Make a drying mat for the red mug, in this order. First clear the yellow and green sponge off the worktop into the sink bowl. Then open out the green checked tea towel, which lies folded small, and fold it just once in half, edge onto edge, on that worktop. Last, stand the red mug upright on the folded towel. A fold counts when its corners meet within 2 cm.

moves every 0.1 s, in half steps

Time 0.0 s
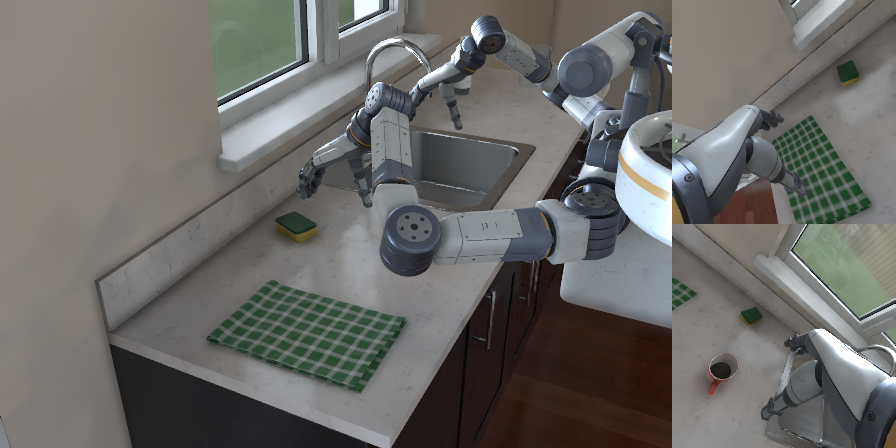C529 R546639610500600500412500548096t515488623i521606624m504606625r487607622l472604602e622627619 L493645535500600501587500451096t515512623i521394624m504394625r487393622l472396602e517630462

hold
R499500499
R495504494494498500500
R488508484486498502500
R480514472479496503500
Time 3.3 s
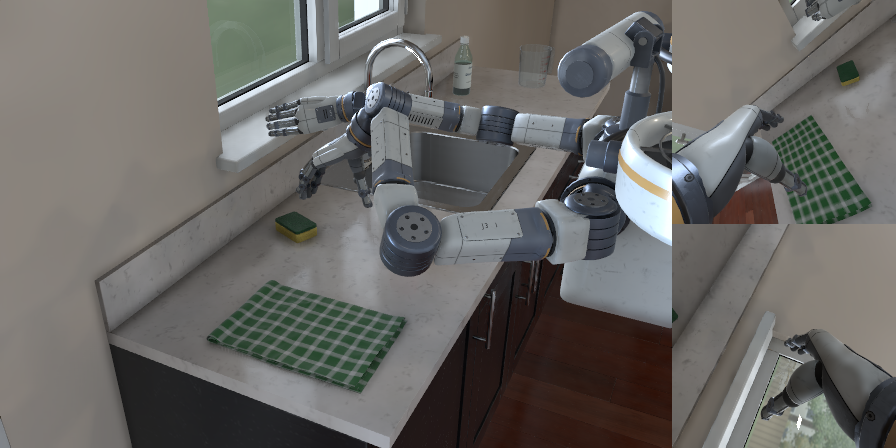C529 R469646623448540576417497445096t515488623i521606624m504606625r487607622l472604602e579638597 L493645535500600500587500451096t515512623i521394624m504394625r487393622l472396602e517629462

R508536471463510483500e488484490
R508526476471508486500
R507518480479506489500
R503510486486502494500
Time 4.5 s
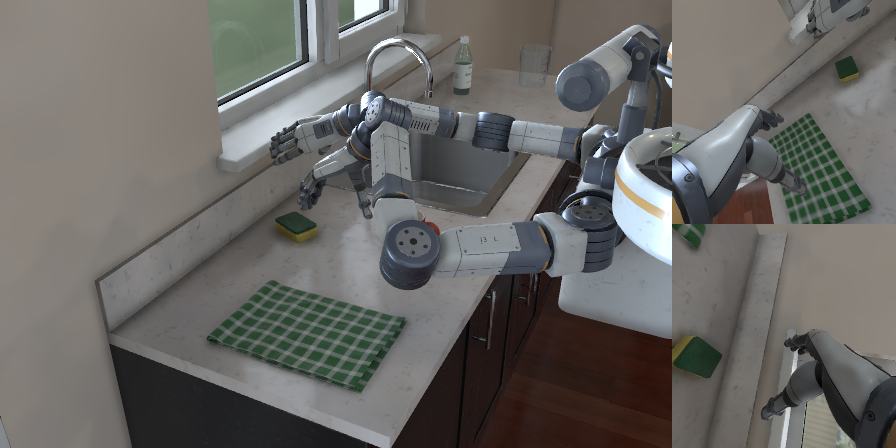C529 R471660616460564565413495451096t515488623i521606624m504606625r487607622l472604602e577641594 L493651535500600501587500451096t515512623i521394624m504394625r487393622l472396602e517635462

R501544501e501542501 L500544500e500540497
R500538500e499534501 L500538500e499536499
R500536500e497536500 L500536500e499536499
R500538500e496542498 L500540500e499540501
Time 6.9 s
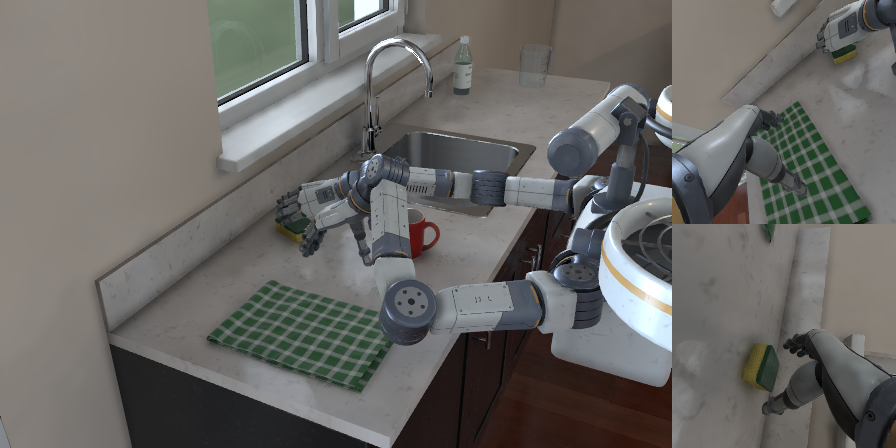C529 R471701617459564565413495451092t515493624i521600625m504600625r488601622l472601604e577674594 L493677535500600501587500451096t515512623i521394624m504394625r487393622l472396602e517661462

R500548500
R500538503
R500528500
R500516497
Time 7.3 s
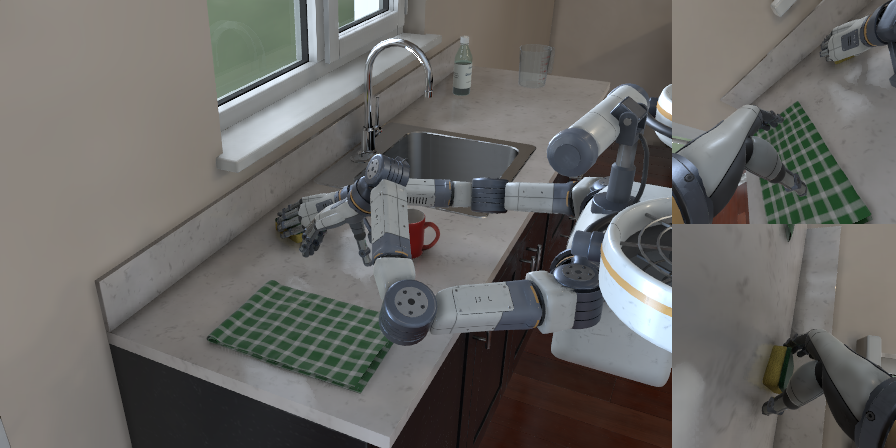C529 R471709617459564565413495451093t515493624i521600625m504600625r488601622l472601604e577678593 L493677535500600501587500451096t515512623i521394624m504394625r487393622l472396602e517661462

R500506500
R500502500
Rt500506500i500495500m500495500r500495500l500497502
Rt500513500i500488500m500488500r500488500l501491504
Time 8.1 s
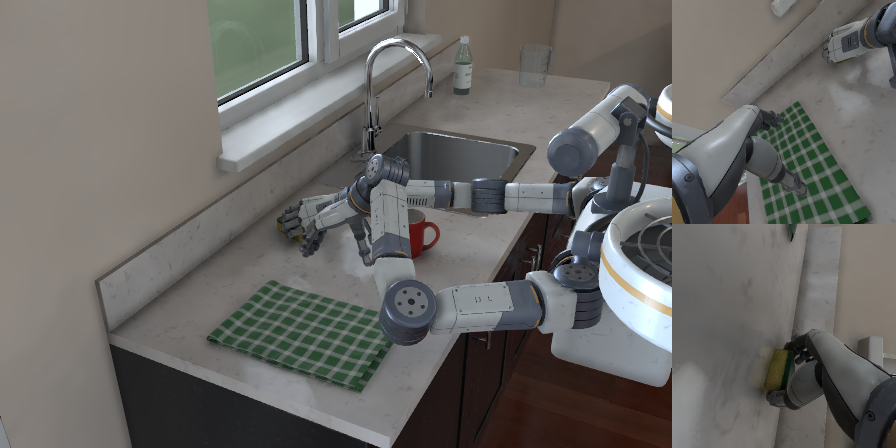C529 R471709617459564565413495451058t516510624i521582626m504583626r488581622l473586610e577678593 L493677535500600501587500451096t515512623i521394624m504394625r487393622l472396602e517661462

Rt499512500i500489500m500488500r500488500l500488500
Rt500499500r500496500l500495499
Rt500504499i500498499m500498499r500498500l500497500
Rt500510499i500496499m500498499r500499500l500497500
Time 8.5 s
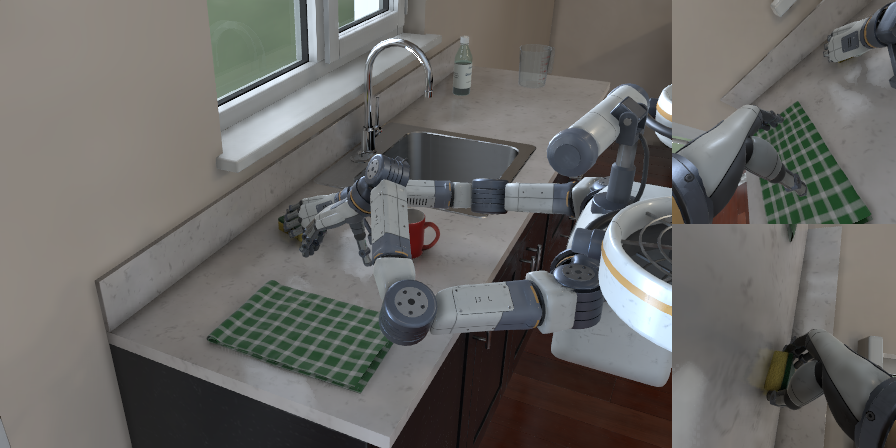C529 R471709617459564565413494451052t515511624i521577625m504578626r488574622l473577609e577678593 L493677535500600501587500451096t515512623i521394624m504394625r487393622l472396602e517661462

Rt500516499i500495499m500497499r500498500
hold
Rt500512498i500494499m500495499r500497500l500498500
Rt500511498i500493499m500494499r500497500l500498500
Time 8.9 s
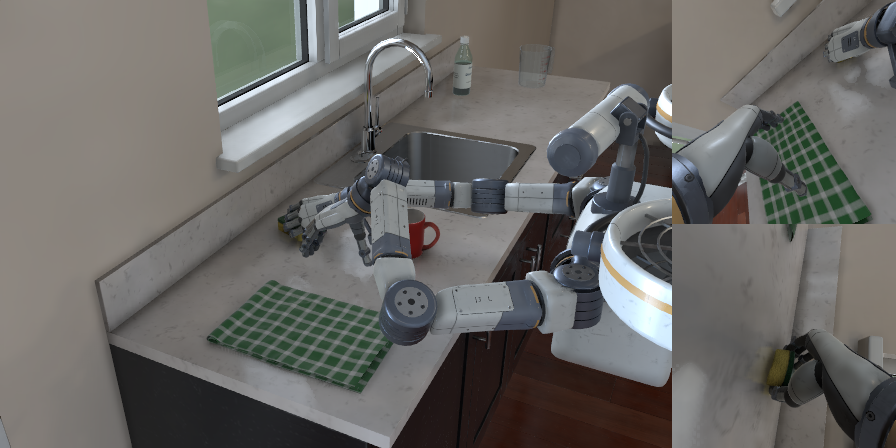C529 R471709617459564565413495451042t516519624i521575625m504578626r488572622l473573609e577678593 L493677535500600501587500451096t515512623i521394624m504394625r487393622l472396602e517661462

Rr500497500l500498500
Rt500509499m500494499l500498500
R500498500t500509499i500494499r500498500l500498500
R501486499t500510499m500495499r500498500
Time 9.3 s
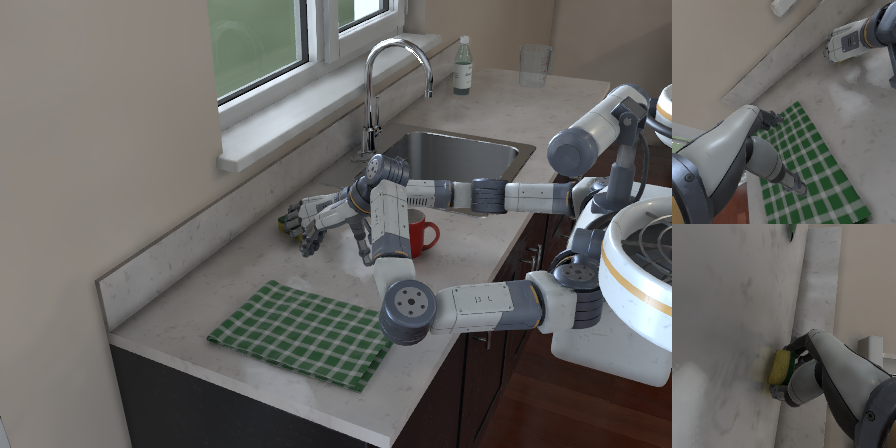C529 R471709617459564565413495451039t516520624i521573625m504576625r487570622l472571609e577678593 L493677535500600501587500451096t515512623i521394624m504394625r487393622l472396602e517661462

R501468499i500494499m500495499r500498500l500498500
R504448499
R509430498t500510498i500494499m500494499r500498500
R513420499
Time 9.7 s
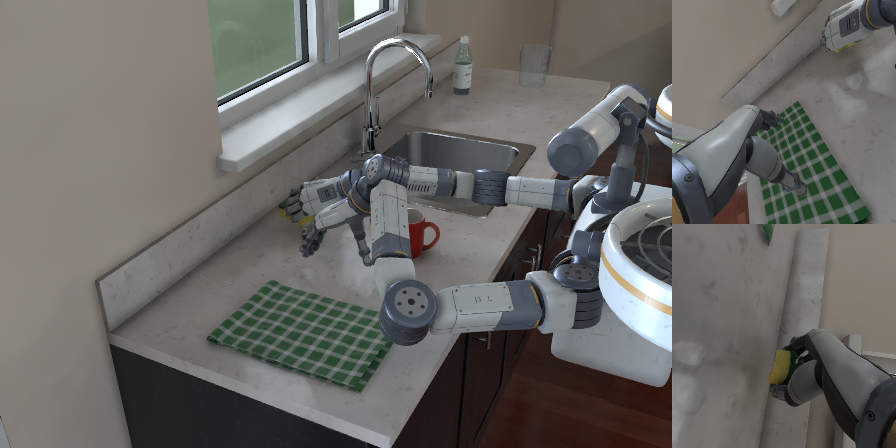C529 R473697617459564565413494451037t516522624i521572625m504574625r487568622l472569609e578674595 L493677535500600501587500451096t515512623i521394624m504394625r487393622l472396602e517661462

R518416502499502499500i500494499l500499500
R536434519492514500500
R554458532483526502500r500498500
R571478549479536503500m500495499e545496543
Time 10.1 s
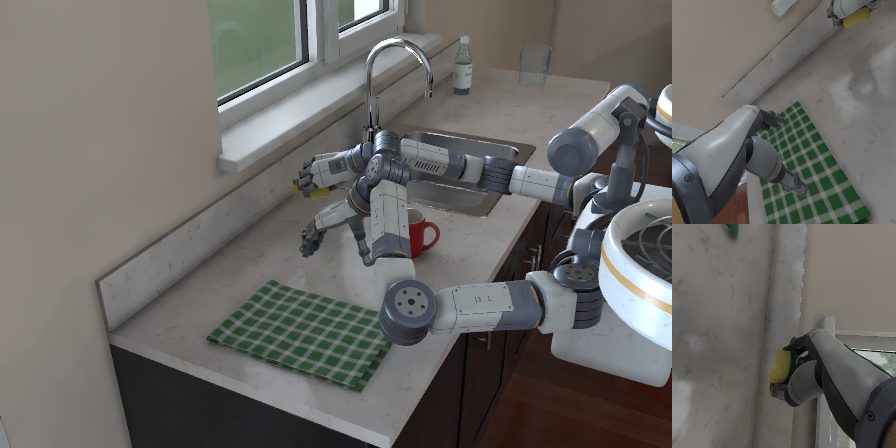C529 R482684622468569564407490464035t516522624i521571625m504574625r487567622l472569609e583669601 L493677535500600501587500451096t515512623i521394624m504394625r487393622l472396602e517661462

R581492556476540503500e553502543
R584498559476540503500e555504539
R586500562476542503500t500509499i499494500
R584498562476540503500l500499500
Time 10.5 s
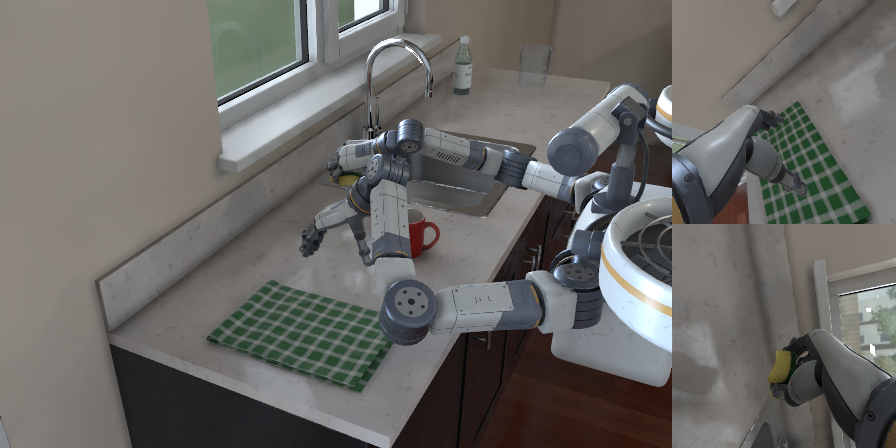C529 R500684633483579559402484493035t516522624i521571625m504573626r487567622l472569609e595670610 L493677535500600501587500451096t515512623i521394624m504394625r487393622l472396602e517661462

R582498560476540503500t500510498i500494499m500495499
R586500562474540502500t500511498i500493499m501494499r500498499l500498500
R588500563474542502500
R585500561476540503500
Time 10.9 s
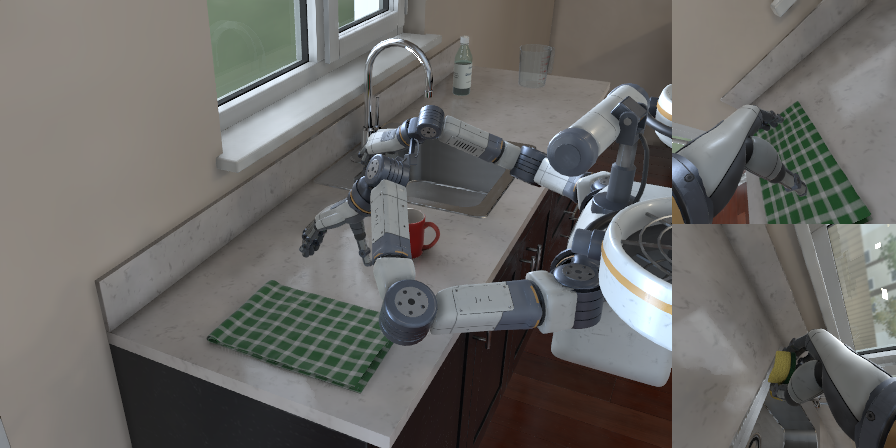C529 R521684648499590544406484530033t516523624i521569626m504572626r487566622l472567609e606670615 L493677535500600501587500451096t515512623i521394624m504394625r487393622l472396602e517661462

R585498561476540503500t500511498
R588498563476540503500r500498500
R586500565476540503500
R589500565476542503500m500494499l500499500
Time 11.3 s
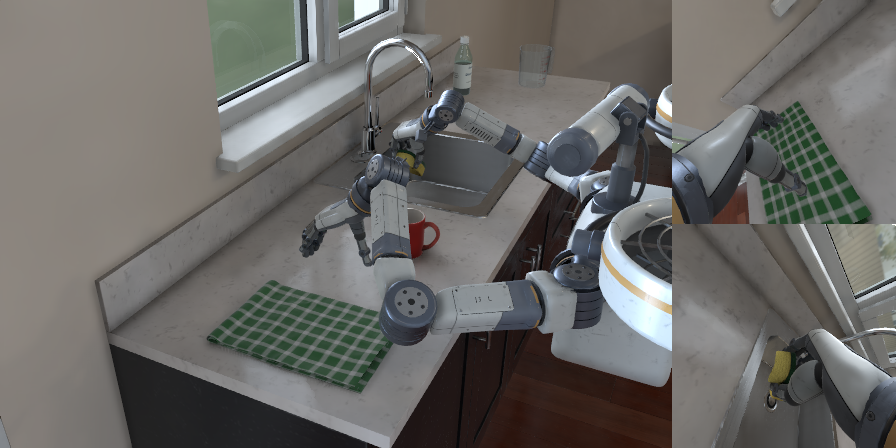C529 R541684661507597525421490560033t516523624i521569626m504572626r487565622l472567609e615669618 L493677535500600501587500451096t515512623i521394624m504394625r487393622l472396602e517661462

R586500562476540503500t500510499e529482508
R588500563476540503500t500509499m500495499e529482506
R586500562476540503500i500495499e520482504
R586504562476540503500t499507499i500496499r500498500l500499500
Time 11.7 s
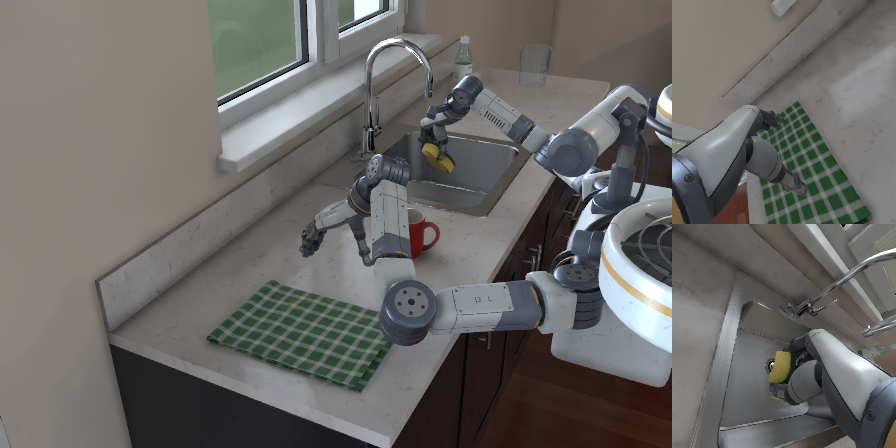C529 R560685675508600504443502582033t516522624i521569626m504572626r487565622l472566609e621666619 L493677535500600501587500451096t515512623i521394624m504394625r487393622l472396602e517661462

R586510562476540503500t499506499
R573528550480534502500t499505499i500497499m500496499
R559548541483528502500t499505499
R538570527492516500500
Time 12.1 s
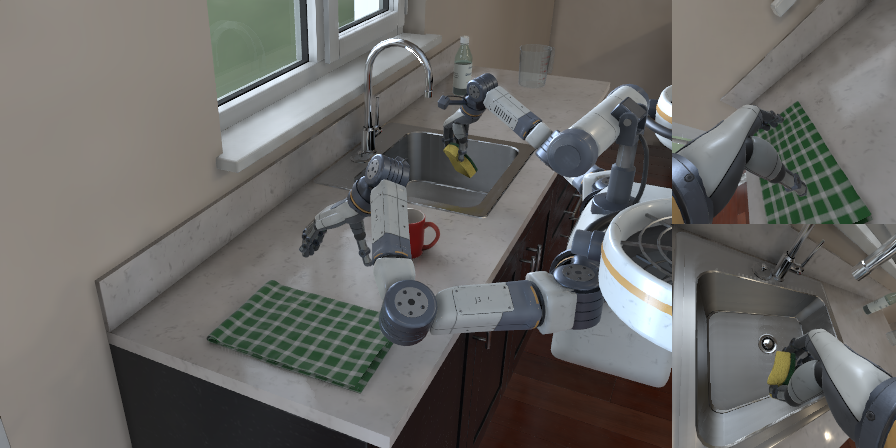C529 R575692684505599487464514592037t515519625i521570625m504572626r487563622l472565609e622664619 L493677535500600501587500451096t515512623i521394624m504394625r487393622l472396602e517661462

R522586515t500510499i500495500m500495499
R511592506t500514498i500493499
R504592502t500515498
R503594500t500511498i500494498
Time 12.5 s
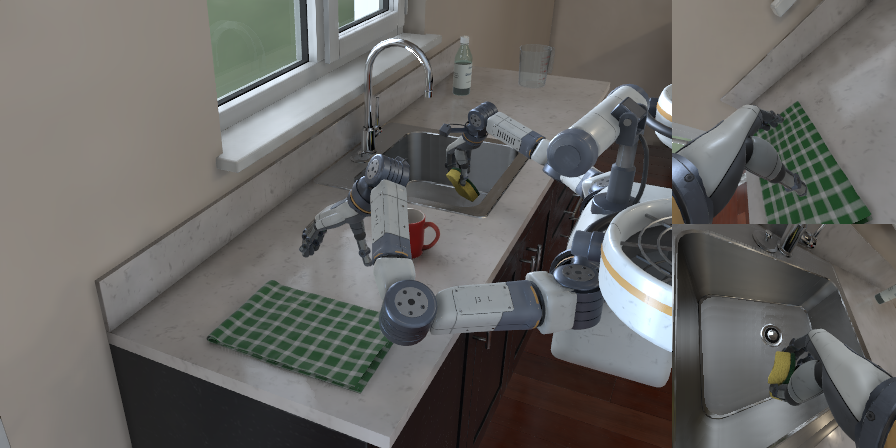C529 R577710686506599487465514593034t515521625i521569626m504572626r487563622l472565609e627672619 L493677535500600501587500451096t515512623i521394624m504394625r487393622l472396602e517661462

R503596500t500508499i500496499
R501588501t500506499
R501580501t500505499i500497500m500496499
R503560500
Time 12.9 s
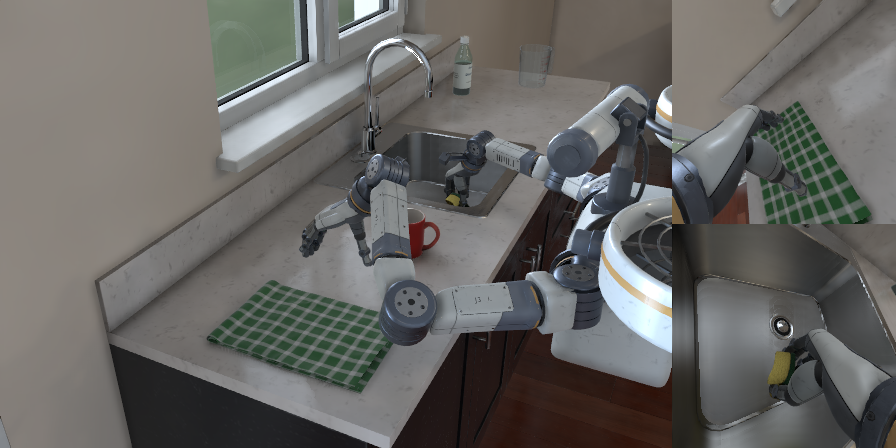C529 R578732686506599487465514593037t516519625i521569626m504572626r487563622l472565609e628679618 L493677535500600501587500451096t515512623i521394624m504394625r487393622l472396602e517661462

R503540500i500497500
R500520500t500506499
hold
hold
Rt500510499i499495499
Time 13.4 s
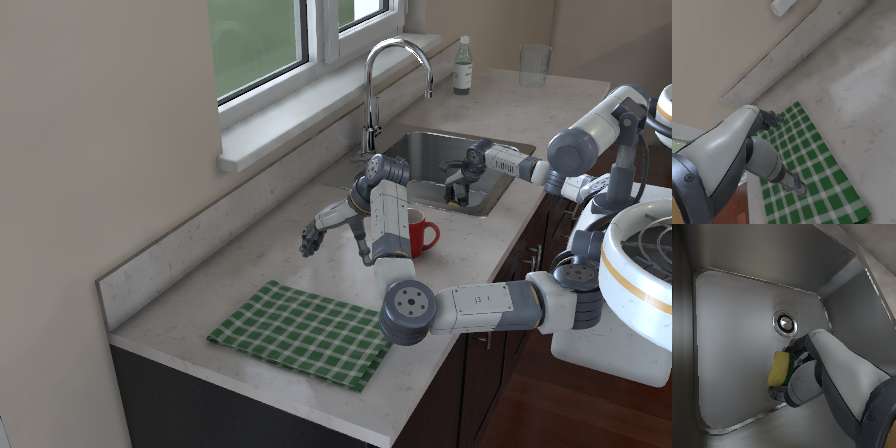C529 R578735686506599487465514593039t515517625i522570626m504572626r487563622l472565609e627681617 L493677535500600501587500451096t515512623i521394624m504394625r487393622l472396602e517661462

Rt500512498i499494498m500495498
R500510500
R499524501
R493532501t500513499i500494499m500495499
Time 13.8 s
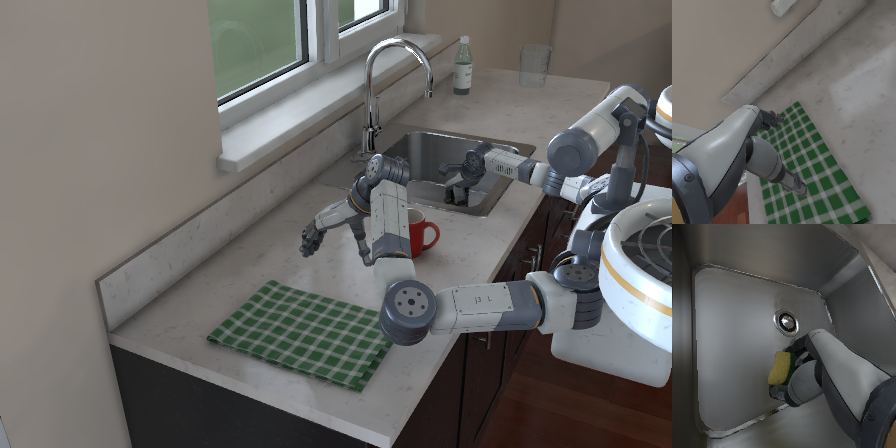C529 R578739686506599487465514593035t516520624i521569625m504571626r487563622l472565609e626682617 L493677535500600501587500451096t515512623i521394624m504394625r487393622l472396602e517661462

R487532498t500515498i500493499m500494499
R485530495
R485532492t500511498i500494499
R485530492t499508499i500496499m500495499l500499500
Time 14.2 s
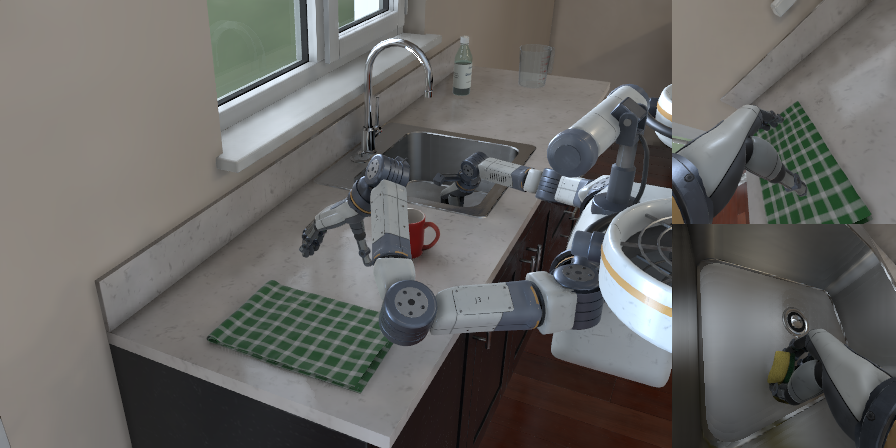C529 R574744685505599487465514593032t516523624i521568626m504570626r487562621l472565609e622685616 L493677535500600501587500451096t515512623i521394624m504394625r487393622l472396602e517661462

R486526494t499506499m500496499
R492518497t499505499i500497499
Rm500497499
Rt499506499i500497499
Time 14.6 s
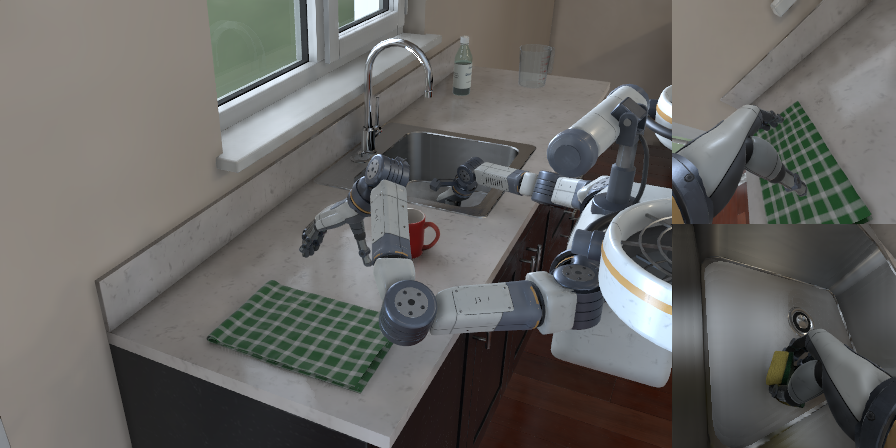C529 R572748684506599487465514593036t516519625i521569626m504570626r487562621l472564609e619686615 L493677535500600501587500451096t515512623i521394624m504394625r487393622l472396602e517661462

Rt499506499
hold
Rt499502500i500502500m500502500r500507502l500506501
Rt499491500i500514501m500513500r500518502l499516501
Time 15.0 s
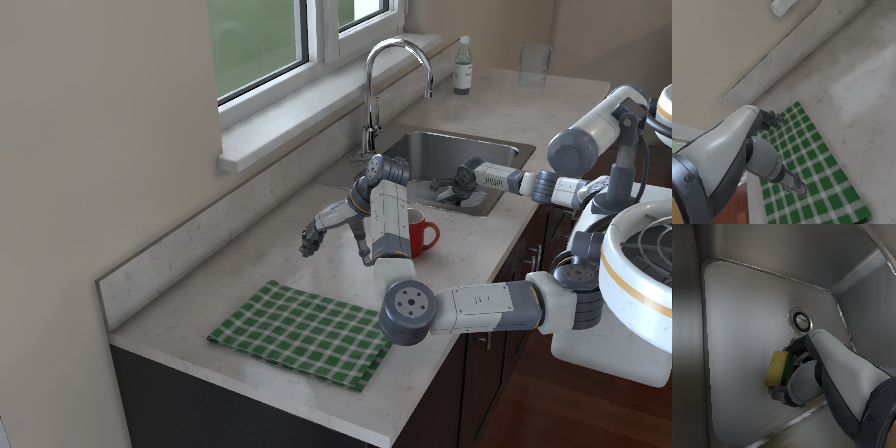C529 R572748684506599488465514593039t516517625i521571626m504571626r487563621l472565610e619686615 L493677535500600501587500451096t515512623i521394624m504394625r487393622l472396602e517661462

Rt499484500i500521500m500521499r500524501l499527499
Rt500485499i500519499m500518499r500528499l500521498
Rt500489499i500514498m500513498r500524498l502512497
Rt500496500i500508499m500507499r500519498l501505498
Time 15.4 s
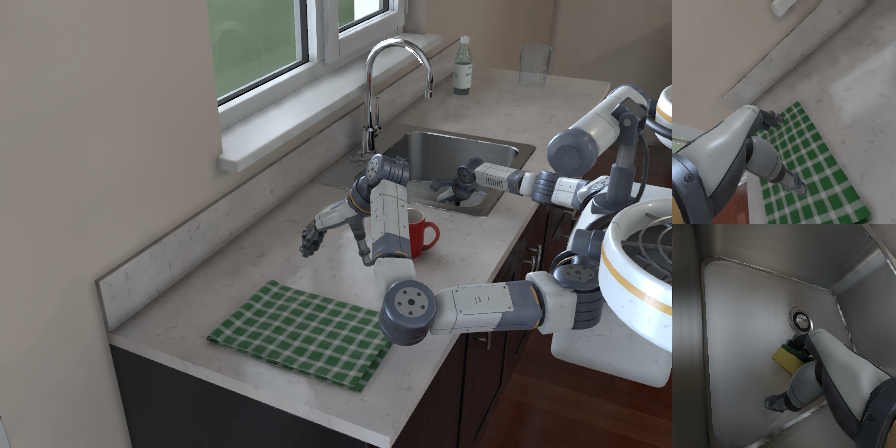C529 R572748684506599487465514593081t515500624i521595625m504595625r487595621l473591609e620686615 L493677535500600501587500451096t515512623i521394624m504394625r487393622l472396602e517661462

Ri500502500m500504499r501511498
Rt500501500i500498500m500499500r500501500
Ri500496501m500497501r500494501l500503499
Ri500497500m500496501
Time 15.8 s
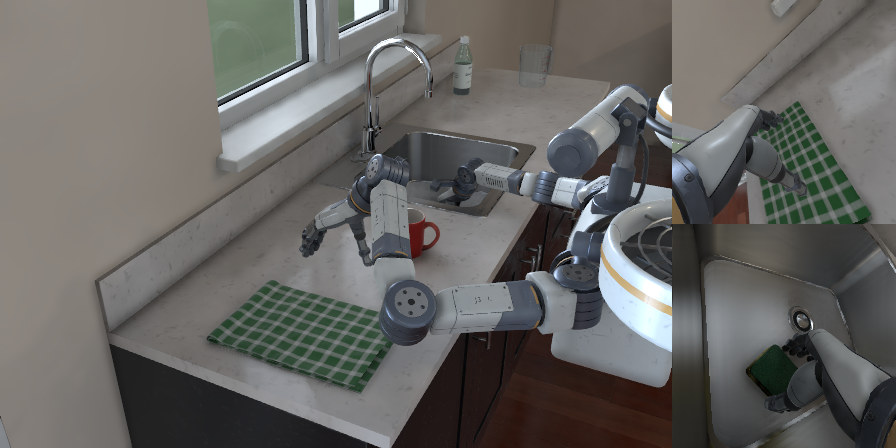C529 R572748684506599487465514593080t515500624i521594625m504595625r488597621l472594608e620686615 L493677535500600501587500451096t515512623i521394624m504394625r487393622l472396602e517661462

Ri500499500r500495501
hold
hold
R500496500e501490501 L500496500
R500486500e501480501 L500486500e500486500
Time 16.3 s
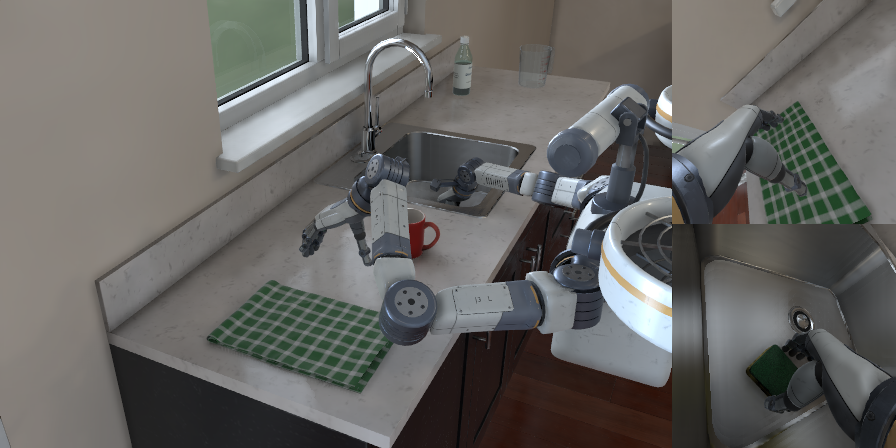C529 R572748684506599487465514593079t515500624i521593625m504594626r488594622l472595607e620685615 L493676535500600500587500451096t515512623i521394624m504394625r487393622l472396602e517661462

R500476500e500474500 L500476500e500476500
R500468500e500466500 L500468500e500466500
R500460500e501460501 L500460500e500460500
R500450500e504458502 L500452500e500456503
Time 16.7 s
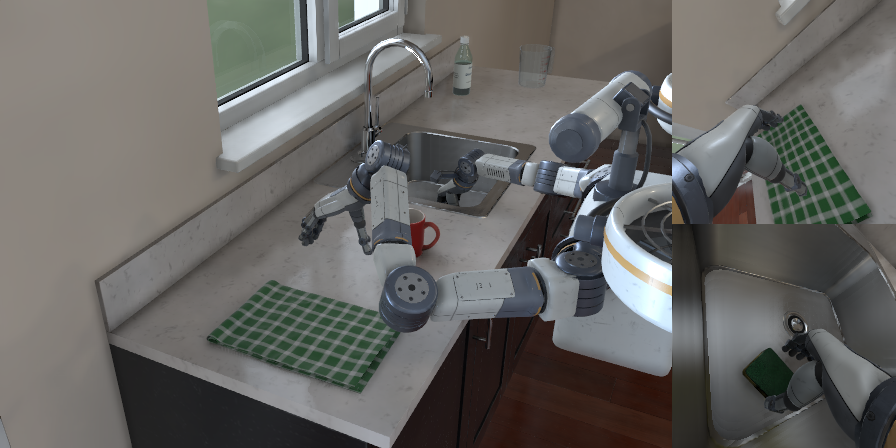C529 R572740684506599487465514593079t515500624i521593625m504594626r488594622l472595607e620678615 L493669535500600501587500451096t515512623i521394624m504394625r487393622l472396602e517654462

R500450500e504456502 L500450500e500454503
R501456499e501458501 L500454500e500456500
R500458500e500460500 L500458500e500458500
R499460499e499460499 L500460500e500460500
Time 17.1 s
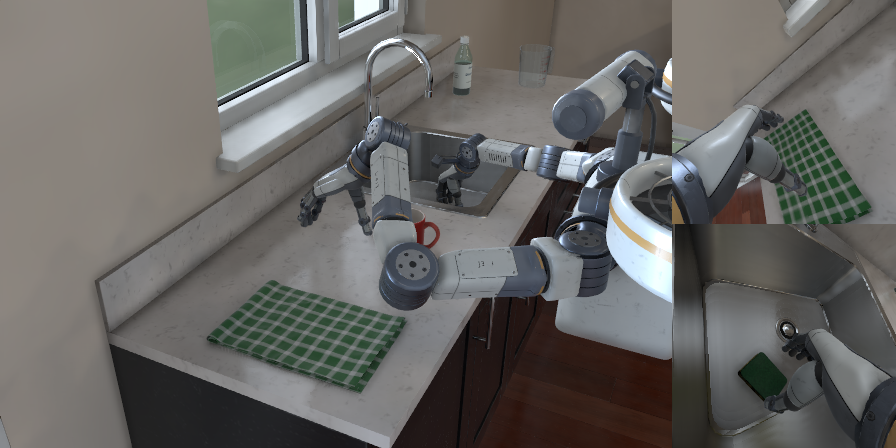C529 R573730684506599487465514593079t515500624i521593625m504594626r488594622l472595607e621668615 L493659535500600500587500451096t515512623i521394624m504394625r487393622l472396602e517644463

R500462500e497458500 L500462500e500460500
R500460500e499456501 L501458501e500458500
R500458500e500458500 L500458500e500458500
R500456500e500458500 L500456500e500458500
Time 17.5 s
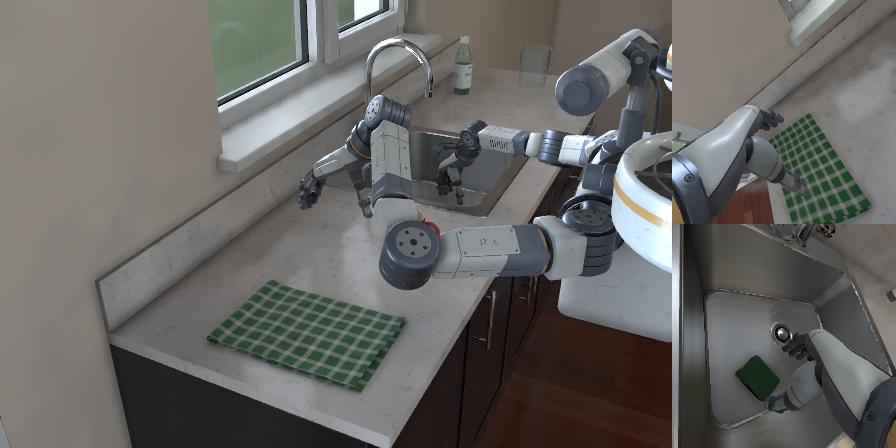C529 R573721684506599487465514593079t515500624i521593625m504594626r488594622l472595607e621659615 L493650535500600500587500451096t515512623i521394624m504394625r487393622l472396602e517635463

R500456500e500456500 L500456500e500456500
R500456500e500456500 L500458500e500456500
R500458500e500458500 L500458500e500458500
R500460500e500458500 L500460500e500458500
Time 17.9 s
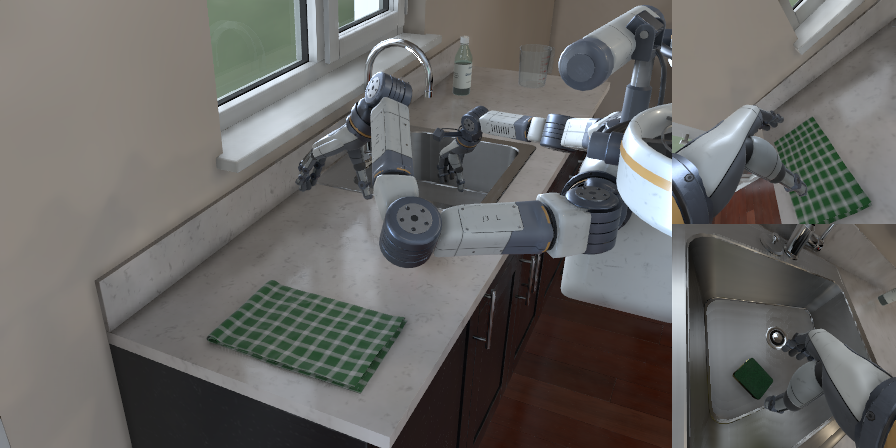C529 R573711684506599487465514593079t515500624i521593625m504594626r488594622l472595607e621649615 L493640535500600500587500451096t515512623i521394624m504394625r487393622l472396602e517625463

R500460500e500458500 L500460500e500458500
R500458500e500460500 L500458500e500458500
R500462500e499462499 L500462500e500462500
R500460500e500460500 L500460500e500460500
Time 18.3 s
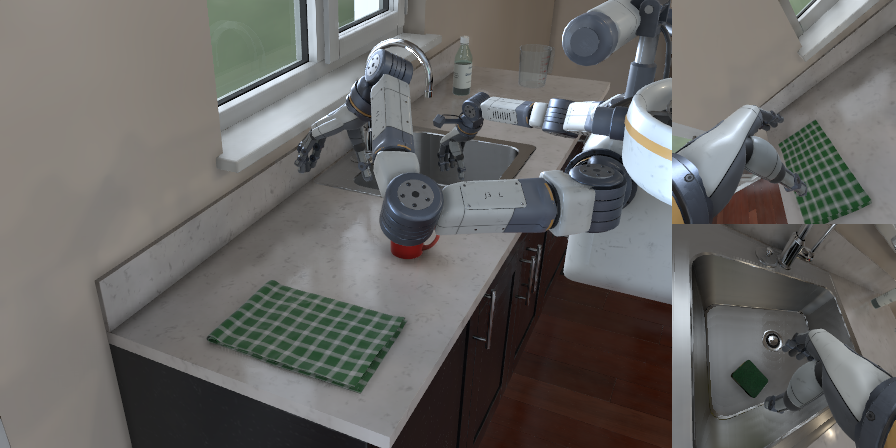C529 R572702684506599487465514593079t515500624i521593625m504594626r488594622l472595607e620641615 L493631535500600500587500451096t515512623i521394624m504394625r487393622l472396602e517616463

R500460500e500460500 L500460500e500460500
R500460500e500460500 L500460500e500460500
R500466500e497462500 L500466500e500462497
R500474500e494464497 L500474500e500468497
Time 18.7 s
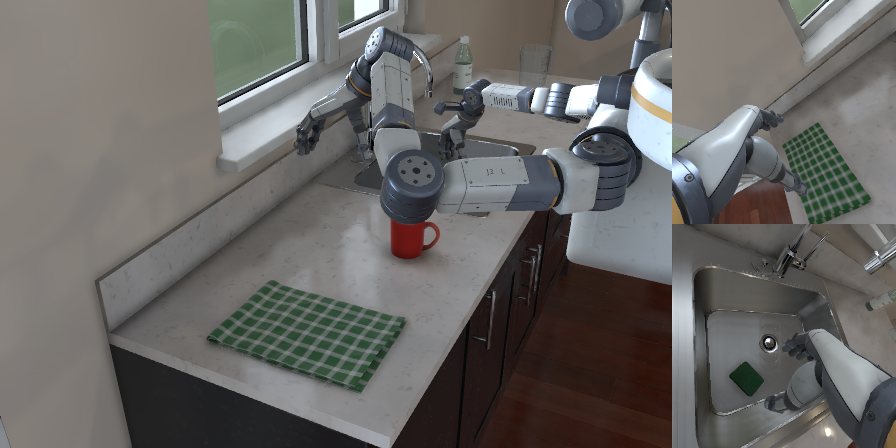C529 R573694684506599487465514593079t515500624i521593625m504594626r488594622l472595607e620632615 L493623535500600501587500451096t515512623i521394624m504394625r487393622l472396602e517607462

R500482500e496476498 L500482500e500478497
hold
hold
hold
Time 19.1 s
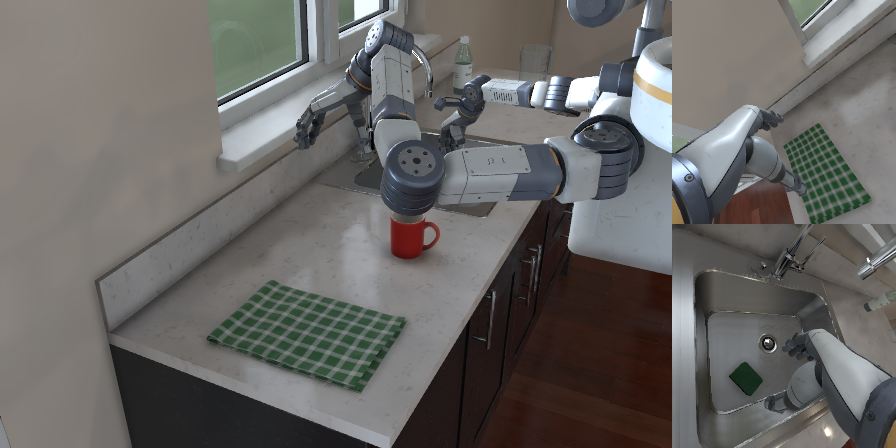C529 R573692684506599487465514593079t515500624i521593625m504594626r488594622l472595607e620629615 L493620535500600501587500451096t515512623i521394624m504394625r487393622l472396602e517605462

hold
hold
R495492488t500489499i500511499m500511499r500509500l500508496
R488482475t500488499i500512499m500513500r500513500
R482474460l499508496
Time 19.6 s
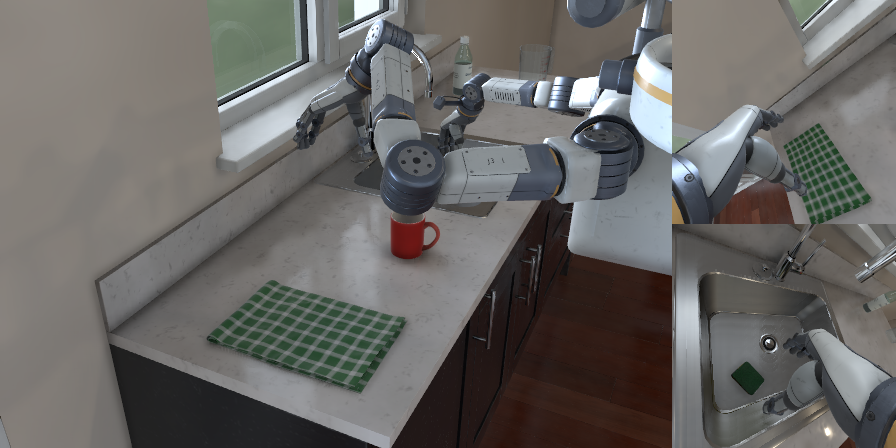C529 R571690682506599487465514593096t515491624i521603625m504602625r488602622l472601604e623629615 L493620535500600501587500451096t515512623i521394624m504394625r487393622l472396602e517605462

R478466447
R472462434i500501500
R468460426499502501500
R467466422498504507500
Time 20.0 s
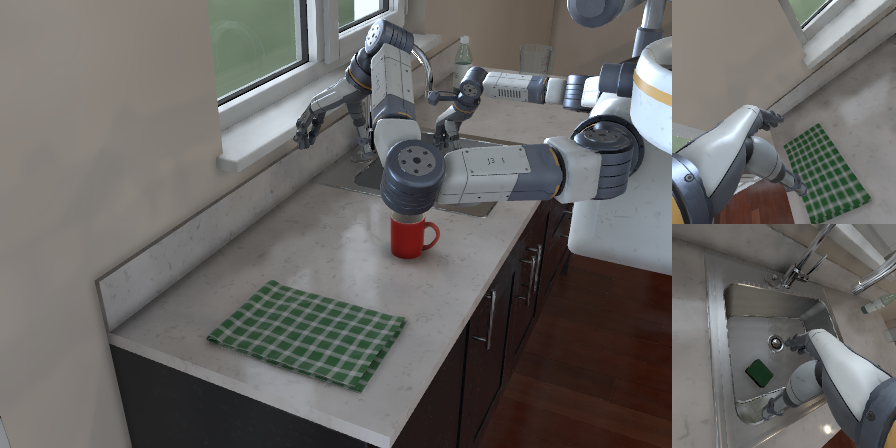C529 R567683670506599488465513593096t515488623i521606624m504606626r488606622l472604602e631628616 L493620535500600500587500451096t515512623i521394624m504394625r487393622l472396602e517605462

R466472418498506513500
R466482412499512520500
R463490406500518527500e527498497
R465496408500518530500
